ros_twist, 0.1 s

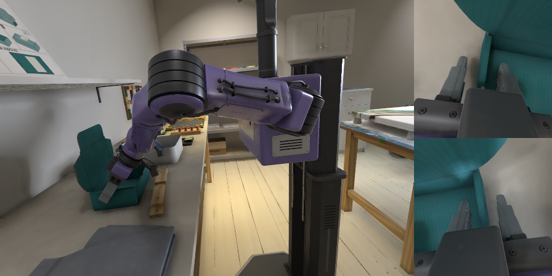R 611 -107 56, 63 2 -78, 4 -100 0, 40. L 605 105 55, 64 2 -77, 4 -100 0, 47. Base. Camera 294 727 363, -3 -97 -25, -99 5 -9

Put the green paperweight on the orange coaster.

right_twist: {linear: {x: -0.081, y: -0.075, z: 0.188}, angular: {x: 0.10, y: 0.21, z: -0.46}}
right_gripper: {position: 0.044}
left_twist: {linear: {x: -0.103, y: 0.068, z: 0.186}, angular: {x: -0.06, y: 0.23, z: -0.23}}
left_gripper: {position: 0.066}
cmd_vel: {linear: {x: 0.000, y: 0.000}, angular: {z: 0.00}}
